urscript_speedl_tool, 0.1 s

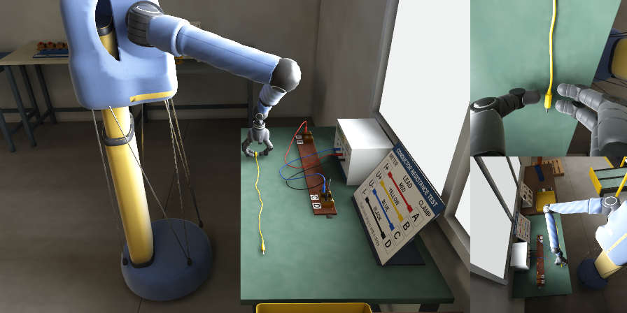R 82 1053 1748, -7 99 14, -100 -6 -3, 26, tips 0 -25 158, 15 24 160, -15 23 160. Base. Camera 1066, -1 52 86, 100 3 0

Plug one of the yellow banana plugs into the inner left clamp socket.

speedl(in_tool([-0.011, 0.002, 0.014, 0.00, 0.00, 0.00]), a=5)
rq_move(212)
set_thumb([0.000, 0.000, 0.000])
set_index([0.000, 0.000, 0.000])
set_middle([0.000, 0.000, 0.000])
set_base([0.000, 0.000, 0.00])
